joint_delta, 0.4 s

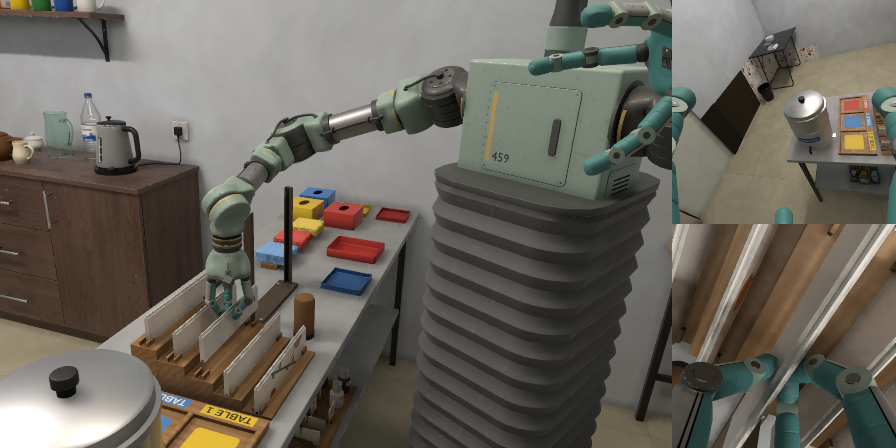R joints 51 60 -72 88 -134 86 -117, 455 -423 127, 0 0 -100, 50 -87 0, 3, tips 0 -14 145, 6 5 143, -3 5 144. L joints 59 59 -3 141 -122 93 -77, 422 211 656, 74 -61 -29, -59 -79 15, 142, tips 0 82 147, 71 -41 147, -71 -41 147. Torso joints 497. Base. Camera 957 450 694, -64 -69 -34, -75 66 4

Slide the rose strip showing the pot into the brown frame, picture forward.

R606554510586504650559545t500537471i464478458m537475453 B500500500
